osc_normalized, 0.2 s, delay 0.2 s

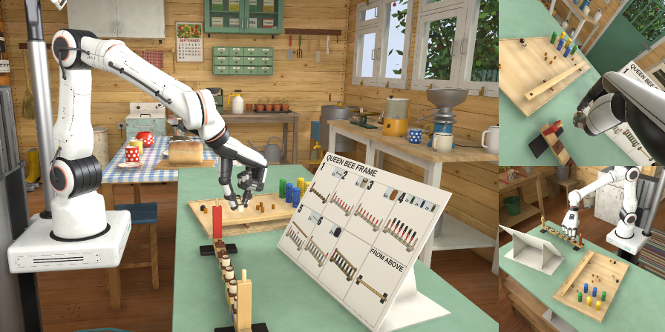R 527 -189 140, 1 1 -100, 90 44 1, 3, tips 22 48 176, 23 81 178, 9 62 95, -14 59 84, -30 58 76. Base. Camera 386 -1229 486, 15 96 -23, 99 -15 1

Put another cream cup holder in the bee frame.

[-0.130, -0.212, -0.094, 0.012, -0.002, -0.069, 1.00, 0.005, 0.004, 0.001, -0.001, 0.011, 0.011, 0.000, 0.007, -0.009, 0.002, 0.010, -0.004, -0.002, 0.003, -0.008, 0.000, 0.000, 0.000]
